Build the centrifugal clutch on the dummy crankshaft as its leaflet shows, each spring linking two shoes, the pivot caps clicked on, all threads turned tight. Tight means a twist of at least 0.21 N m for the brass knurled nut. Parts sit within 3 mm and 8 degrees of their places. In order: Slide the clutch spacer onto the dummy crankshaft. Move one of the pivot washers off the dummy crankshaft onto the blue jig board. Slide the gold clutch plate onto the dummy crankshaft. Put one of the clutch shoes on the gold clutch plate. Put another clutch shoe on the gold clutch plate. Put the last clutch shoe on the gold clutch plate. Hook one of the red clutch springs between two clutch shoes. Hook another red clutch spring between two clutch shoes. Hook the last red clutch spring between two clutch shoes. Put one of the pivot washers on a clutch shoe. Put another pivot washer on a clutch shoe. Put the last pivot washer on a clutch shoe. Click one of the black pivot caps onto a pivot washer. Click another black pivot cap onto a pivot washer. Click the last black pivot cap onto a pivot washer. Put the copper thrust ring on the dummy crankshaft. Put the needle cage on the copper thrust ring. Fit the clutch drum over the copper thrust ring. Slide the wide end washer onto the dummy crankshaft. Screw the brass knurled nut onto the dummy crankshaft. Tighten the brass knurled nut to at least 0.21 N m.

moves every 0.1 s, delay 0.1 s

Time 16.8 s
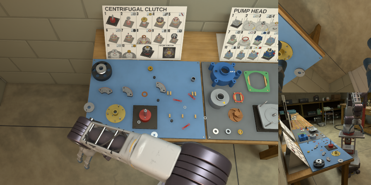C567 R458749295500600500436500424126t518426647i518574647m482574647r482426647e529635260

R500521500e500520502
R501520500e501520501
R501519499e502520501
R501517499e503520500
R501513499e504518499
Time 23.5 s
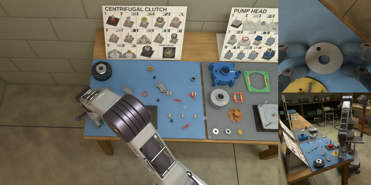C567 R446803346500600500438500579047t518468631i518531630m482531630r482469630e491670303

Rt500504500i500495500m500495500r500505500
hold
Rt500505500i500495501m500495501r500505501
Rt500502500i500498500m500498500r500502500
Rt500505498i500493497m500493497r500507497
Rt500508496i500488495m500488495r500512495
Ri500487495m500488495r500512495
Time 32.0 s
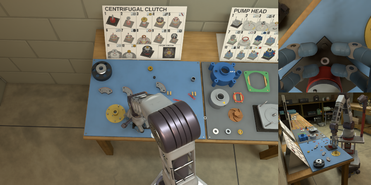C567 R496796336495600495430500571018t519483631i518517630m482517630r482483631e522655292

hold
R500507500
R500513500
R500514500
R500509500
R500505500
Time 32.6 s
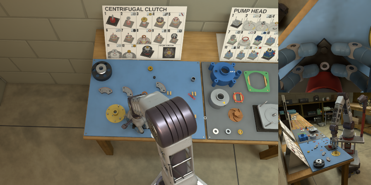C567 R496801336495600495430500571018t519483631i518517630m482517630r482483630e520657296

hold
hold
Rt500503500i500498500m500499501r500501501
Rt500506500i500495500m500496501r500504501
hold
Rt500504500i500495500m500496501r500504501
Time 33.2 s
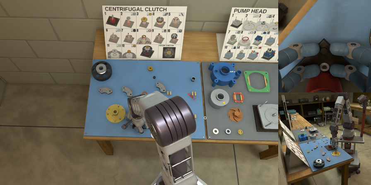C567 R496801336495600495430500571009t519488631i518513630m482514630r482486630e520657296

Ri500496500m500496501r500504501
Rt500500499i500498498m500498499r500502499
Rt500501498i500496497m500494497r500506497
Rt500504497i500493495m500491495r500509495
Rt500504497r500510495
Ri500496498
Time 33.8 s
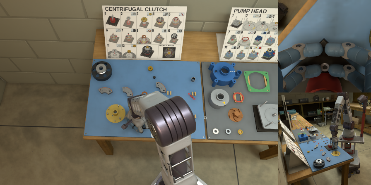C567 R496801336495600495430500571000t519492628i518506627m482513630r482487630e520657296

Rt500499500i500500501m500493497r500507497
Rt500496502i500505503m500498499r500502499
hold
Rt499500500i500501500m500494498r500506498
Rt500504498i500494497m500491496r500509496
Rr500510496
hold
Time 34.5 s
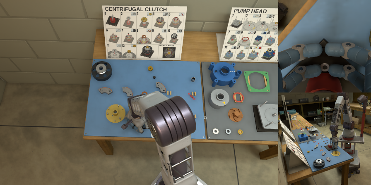C567 R496801336495600495430500571000t518491628i518507628m482513630r482487630e520657296

Rt500499500i500501500m500493497r500507497
Rt500497502i500505503m500498500r500502500
Ri500505502r500502499
Rt500501500i500500499m500494498r500506498
Rt500504497i500494496m500491495r500509495
Rm500490495r500510495
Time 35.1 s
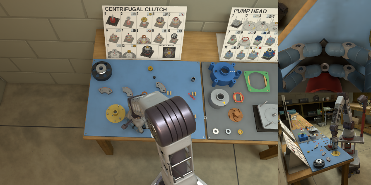C567 R496801336495600495430500571002t519490629i518508628m482513630r482487630e520657296

Ri500496498
Rt500500501i500500501m500493497r500507497
Rt500496502i500505503m500498499r500502499
Rm500498500
Rt500499501i500502501m500496499r500504499
Rt500503499i500496498m500493497r500508497
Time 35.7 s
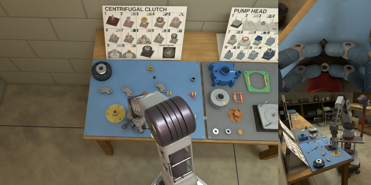C567 R496801336495600495430500571004t519489629i518509629m482513629r482487630e520657296

Rt500505498i500494497m500490496r500510496
Ri500495497
hold
Rt500497501i500503502m500496499r500504499
Rt500496501i500505502m500498499r500502499
Rt500497501i500504502
Rt500501499i500499499m500494497r500506497
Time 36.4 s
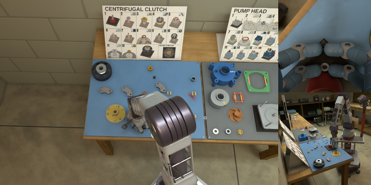C567 R496801336495600495430500571004t519489629i518509629m482513629r482487630e520657296

Rt500504498i500494497m500491496r500509496
Rt500504498r500510496
hold
Rt500500501i500500501m500493497r500507497
Rt500497502i500505503m500498500r500502500
hold
Ri500502501m500496499r500504499
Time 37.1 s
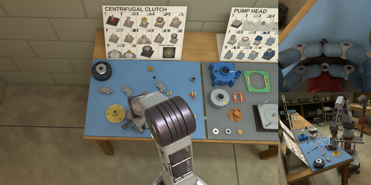C567 R496801336495600495430500571001t519490629i518507629m482513630r482487630e520657296

Rt500502498i500496497m500492496r500507496
Rt500504497i500494496m500490495r500509495
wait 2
Rt500500501i500500501m500493497r500507497
Rt500497503i500505503m500498500r500502500
Rt500497502
Rt500499500i500502501m500496499r500504499
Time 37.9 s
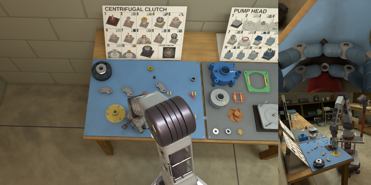C567 R496801336495600495430500571001t519490629i518507628m482513630r482487630e520657296

Rt500503498i500496498m500492497r500507497
Rt500504497i500494496m500490495r500510495
Rt500503498
Ri500497498
R500501499t500498502i500503502m500496499r500504499
R500496499t500496503i500505503m500498500r500502500
R499490499r500502499
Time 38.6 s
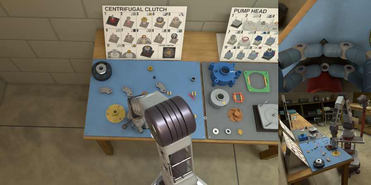C567 R496801336495600495430500571000t519491628i518507628m482513630r482487630e520657295

R495486496t500501499i500499499m500494497r500506497
R489486492t500505497i500494497m500491495r500509495
R481492486m500490495
R475500481i500496498
R477509482t500499500i500499500m500493496r500507496
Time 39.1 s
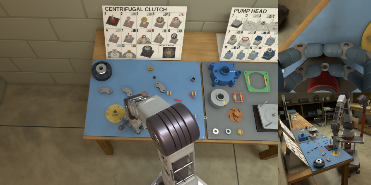C567 R490796331495600495430500571000t519492628i518505627m482513630r482487630e519655289

R482514486500500501500t500496502i500505502m500498499r500502499
R490515493
R496513497
R499508499t500498500i500503501m500499499r500501499
R500503500t500497501i500504502m500501500r500499500
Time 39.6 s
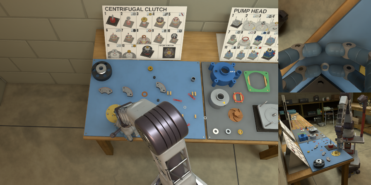C567 R483802326495600495430500571005t519488630i518510629m482513630r482487630e513657292

Rt500496501i500505502m500502500r500498500
Rr500497501
hold
Rm500501500
Ri500501500
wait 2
R499492501t500499500i500502500m500502500r500499500
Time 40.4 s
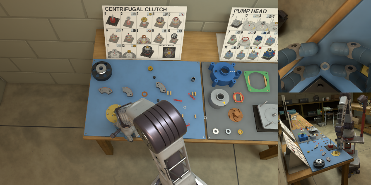C567 R484803326495600495430500571015t519484631i518515631m482515630r482484631e513657293

R498484503500503500500t500495500i500505500m500505500r500495500
R495478514501511499500t500492500i500508500m500508500r500492500
R490477527501519498500
R486479538502524497500
R484484544502527497500
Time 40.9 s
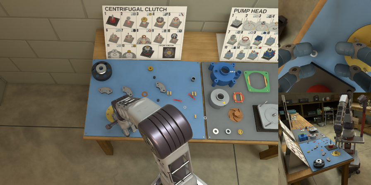C567 R480792337496600498449500586031t519476631i518523631m482523630r482477631e515656290

R485492542501525497500
R487499535501521497500
R492507521501514498500
R497512509501507499500
R499509503
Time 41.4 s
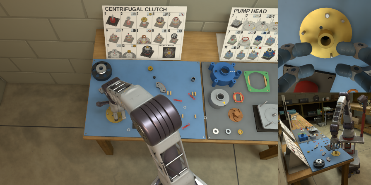C567 R474793352500600500480500598032t519476631i518524631m482524631r482476631e510661299

hold
R500500500500500501500
hold
hold
R500507499
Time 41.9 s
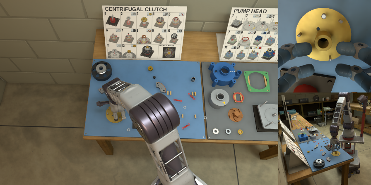C567 R474793352499600500480500598032t519476631i518524631m482524631r482476631e510661299

R501514499
R501514499
R500510499
hold
R500502500
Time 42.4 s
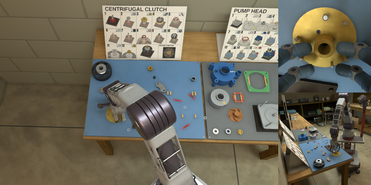C567 R474799351500600499480500598032t519476631i518524631m482524631r482476631e508663302

hold
Rt500505500i500496500m500497500r500504500
Rt500508500i500493500m500493500r500507500
Rt500510500i500490500m500490500r500510500
Rt500498500i500500499m500495500r500505500
Ri500501499m500500499r500505500
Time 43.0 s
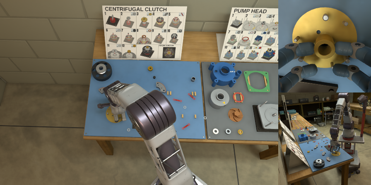C567 R475799352499600500480500598024t519481632i518520632m482519631r482484631e508663302

Rt500504496i500490495m500493496r500506496
R500500500t500511494i500482491m500486492r500513491
Rt500514493i500478488m500481489r500516489
Rm500487492r500512493
Rt500515493i500477488m500490496r500509497
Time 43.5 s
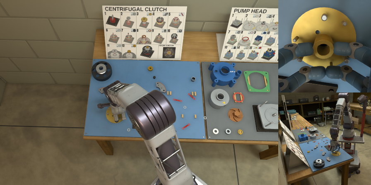C567 R475799352500600500480500598022t519480630i518518630m482507625r482495624e508663303

Rr500509496
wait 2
R500493500t499514492i500479488m500491495r500508495
R500485500500499500500m500492495
R502472500500495500500t500513493i500480488m500493496r500507496
R506462500500490500500i500481489r500506497
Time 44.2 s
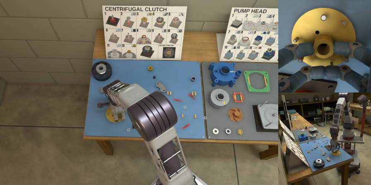C567 R475795352500600500479500598022t518480631i518518631m482507626r482495626e510661299

R515456500500482500500t500512493
R524457499500476500500t499512494m500494497r500505497
R534461499500473500500i500482490
R540467498500472500500t500511494m500495497
R544473498499471499500
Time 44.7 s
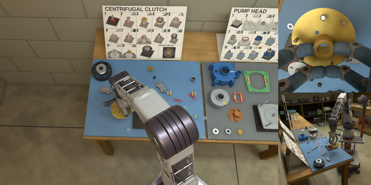C567 R487773351499600500443499582022t518480631i518518632m482507626r482495626e524652284

R545477498499472499500i500483490
R541484498500477500500r500504498
R533492498500482500500
R521502499500489499500
R510509500500495499500
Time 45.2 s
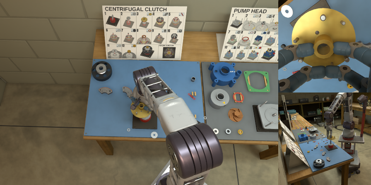C567 R507765350499600500414499551022t518480631i518518631m482507626r482495626e532650276

R503507500
hold
hold
hold
R501503500498502501500
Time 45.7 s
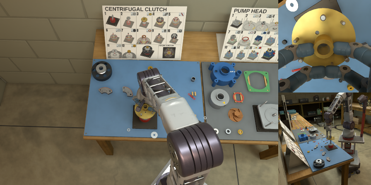C567 R509767350500600500413500549022t518480631i518518631m482507626r482495626e532650277

R501507500497504502500
R501512500
R501516499
R500519500
R500520500
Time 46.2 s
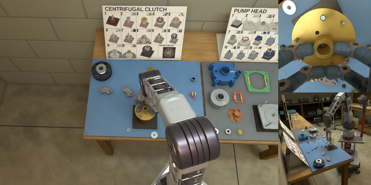C567 R509775350498600498414500552022t518480631i518518631m482507626r482495626e531651282

R500520500
R500519499
R500515500
R500510500
R500505500
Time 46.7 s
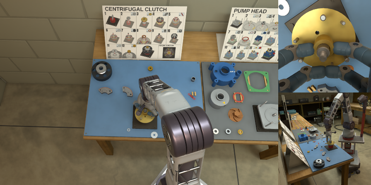C567 R509784350498600498414500552022t518480631i518518631m482507626r482495626e529653289

hold
hold
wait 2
R500501499t501510495i499483490m500496498
R500502499i499483490
R500503500i499483490
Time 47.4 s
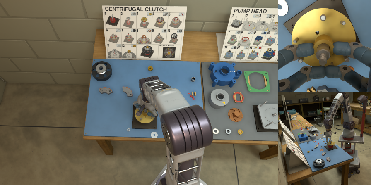C567 R509785350498600498414499552022t519480631i518518631m482507627r482495626e529654289

R500503500i499483491
R500503500i499483490
R500503500t500505498i499491496m500498499r500502499
Rt500499500i500499500m500499500r500501500
Ri500501500m500501500r500499500
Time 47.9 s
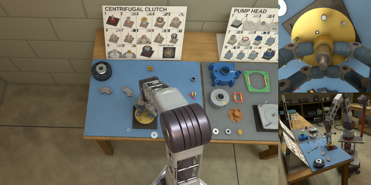C567 R509787350498600498414500552023t519480631i518518632m482507627r482495626e528654291

hold
Rt500500499i500501500m500501500r500499500
Rt500499500m500501500r500499500
Rt500495499i500504499m500505500r500495500
Rt500495500i500507499m500511502r500488502
Rt499498499i500504499m500511502r500487503
Rt499502500i500500499m500509503r500490503
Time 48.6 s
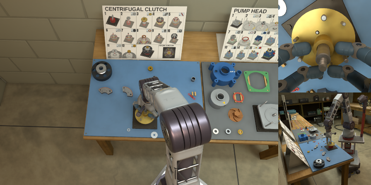C567 R509787350498600498414500552035t519474631i518524631m482515628r482486628e528654291

Rt500504500r500494502
Rt500503500i500498500
hold
hold
R500492500
R500483500
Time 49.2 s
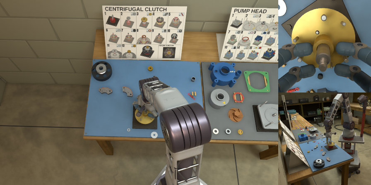C567 R509787350498600498414500552030t518477631i518523631m482522631r482478630e528654290

R500471500
R500464501t500502500i500498500m500498500r500501500
R498466503t500505500i500495500m500495500r500505500
R495477508500501500500t500505500i500495500
R489494517500506500500t500504500i500495500m500495500r500505500
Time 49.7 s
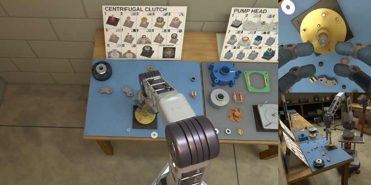C567 R509771351498600498414499552023t518481631i518520631m482519631r482481630e531651280

R484510525500512500500t500503500i500495500m500496500r500505500
R479521532500521499500
R477524535501529499500t500498500i500499500m500499500r500501500
R476526537501532499500t500502498i500494497m500494497r500505498
R476526536501532499500t500501500i500499500m500499500r500500501
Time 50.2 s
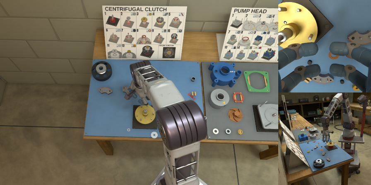C567 R499778366499600499438500579016t518483631i518515631m482514630r482486630e523658300

R478528532501530499500t500501500i500498500m500498500r500502500
R483528526501527500500t500501501i500502501m500502501r500498501
R490525515501518500500
R496519506501509500500
R499510501
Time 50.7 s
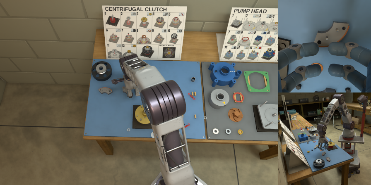C567 R490792379500600499479501598012t518486631i518514630m482513630r482486630e516668314

hold
hold
hold
R501506500
R501511500
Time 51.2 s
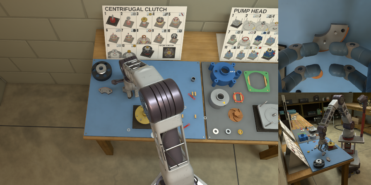C567 R490795380500600500480500598012t518486631i518514630m482514630r482486631e516668315

R501513500
R500511500
R500509500
R500505500
R500502500
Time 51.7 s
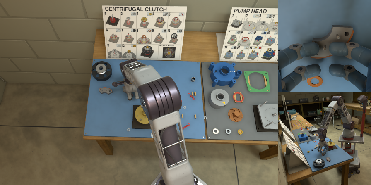C567 R490800380500600500480500598012t518486630i518514630m482514630r482486631e515670318

hold
Rt500502500i500499500m500499500r500502500
Rt500505500i500496500m500495500r500505500
hold
Rt500503501i500496501m500495500r500505500
Rt500503501i500496501m500495500r500505500
Ri500496501m500495500r500505500
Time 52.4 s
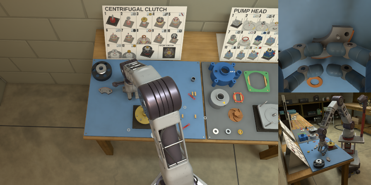C567 R490800380500600500480500598003t518491630i518510630m482508630r482491631e515670318

Rt500500499i500497499m500497498r500504498
Rt500506495i500488492m500489492r500512491
Rt500512491i500481486m500482485r500519485
Rt500513490i500480485m500480484r500520483
Rt500514491i500479485m500479485r500520485
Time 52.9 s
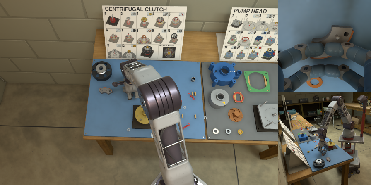C567 R490800380500600500480500598000t518493629i518508629m482505629r482495629e515671318

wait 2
R501494497r500521485
R502487494500502500500
R503480488500509500500
R505478482499517500500
R506479481500524500500
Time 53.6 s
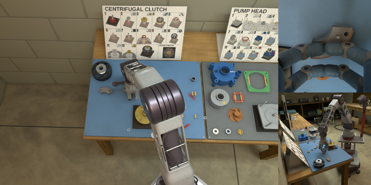C567 R492793374500600500493500600000t518493630i518508630m482505629r482495629e517665311

R506482484500528500500
R505483484500529500500
R505484484499529500500
R505484484499529500500
R505484484500530500500
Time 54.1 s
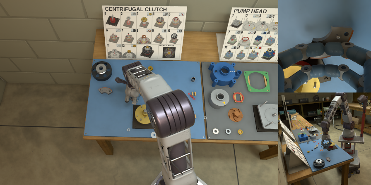C567 R494785366499600500540501592000t518493630i518508630m482505629r482495629e520660302

R505484483500530499500
R505485484500529499500
R505485484500529500500
R505484484500529500500
R505484483499529500500
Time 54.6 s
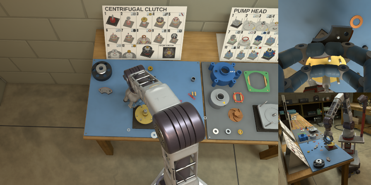C567 R497775357500600500585500552000t518493630i518508630m482505629r482495629e525654289

R505485483499529500500
R505486483500530500500
R505486482500530500500
R505486482500529500500
R506488481500529500500
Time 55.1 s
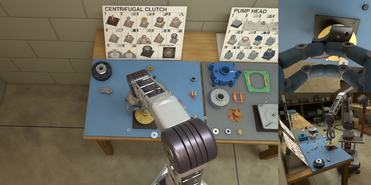C567 R500768347499600500600501499000t518493630i518508630m482505629r482495629e530650276

R506490480500529499500
R506494479499528499500
R506502479500523500500
R507512479500517500500
R505524485500509500500
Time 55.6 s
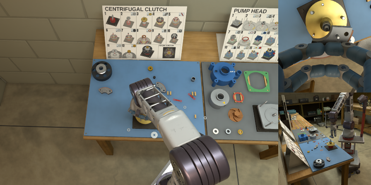C567 R503767336500600500589500455000t518493630i518508630m482505629r482495629e534649267

R502531493
R500528498
R500519499
R500510500500500500500
hold
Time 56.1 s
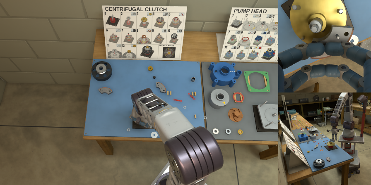C567 R504780334500600500588500453000t518493630i518508630m482505629r482495629e531650274

hold
hold
R500501500501500499500
R499502500502499497500
R499503499
R499504499501499498500
